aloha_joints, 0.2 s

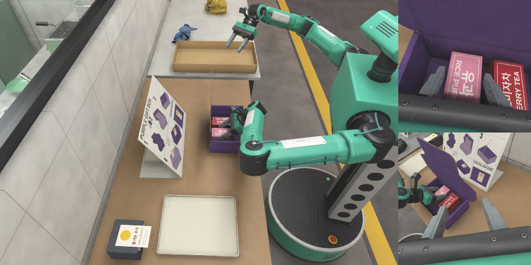R joints 84 62 -62 103 -68 62 -22, 627 -239 1126, 38 72 -58, 88 -47 0, 60. L joints 87 23 -107 112 -145 88 110, 613 66 839, 71 15 -68, 20 -98 0, 67. Torso joints 554. Base. Camera 480 960 1801, 18 -66 -73, -97 -25 -1
[1.521, 0.404, -1.874, 1.954, -2.536, 1.534, 1.919, 0.61, 1.470, 1.084, -1.077, 1.803, -1.189, 1.075, -0.383, 0.55, 0.554, 0.000, 0.000, 0.000]

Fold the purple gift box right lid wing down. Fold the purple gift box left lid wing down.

[1.552, 0.414, -1.842, 1.990, -2.495, 1.568, 1.905, 0.61, 1.470, 1.084, -1.077, 1.803, -1.189, 1.075, -0.383, 0.55, 0.554, 0.000, 0.000, 0.000]
